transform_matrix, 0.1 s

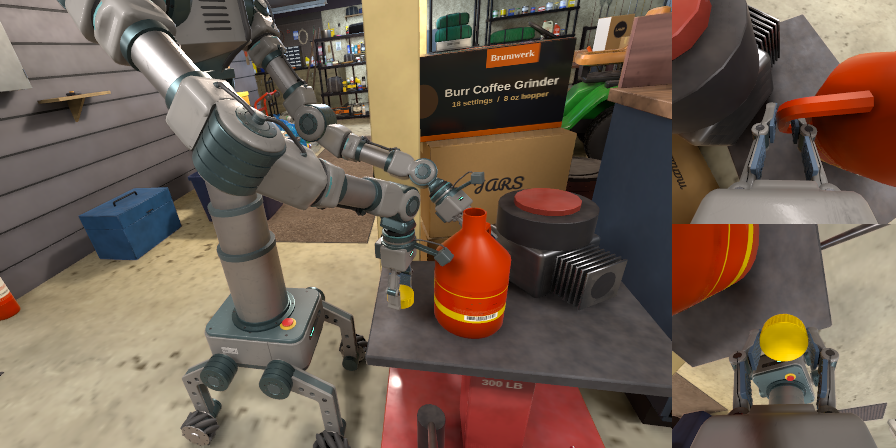R 436 -149 104, -1 0 -100, -31 -95 0, 54. L 632 14 151, 67 -37 -64, -48 -88 0, 17. Base. Camera 483 -740 577, -25 86 -44, 97 22 -12
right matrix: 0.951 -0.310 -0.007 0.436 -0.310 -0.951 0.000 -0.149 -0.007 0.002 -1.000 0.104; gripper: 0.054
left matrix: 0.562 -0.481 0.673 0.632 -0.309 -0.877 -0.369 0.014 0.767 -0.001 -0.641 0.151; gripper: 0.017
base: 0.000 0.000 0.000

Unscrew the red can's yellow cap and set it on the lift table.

right matrix: 0.939 -0.343 0.003 0.436 -0.343 -0.939 0.005 -0.149 0.001 -0.006 -1.000 0.056; gripper: 0.045
left matrix: 0.560 -0.481 0.675 0.632 -0.309 -0.877 -0.368 0.014 0.768 -0.002 -0.640 0.151; gripper: 0.000
